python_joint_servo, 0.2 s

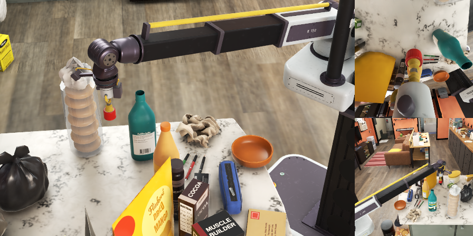R joints -75 103 251 259 0 -103 -140, 294 933 297, 0 0 -100, 58 -81 0, 0. Torso joints 684. Camera -714 1815 1349, 50 -59 -63, -77 -64 -1
arm.servo_j([-1.314, 1.801, 0.251, 0.259, 0.004, -1.799, -2.450])
arm.gripper.move(0.000)
torso.move(0.684)

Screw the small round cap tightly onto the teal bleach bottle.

arm.servo_j([-1.299, 1.846, 0.239, 0.247, 0.004, -1.845, -2.473])
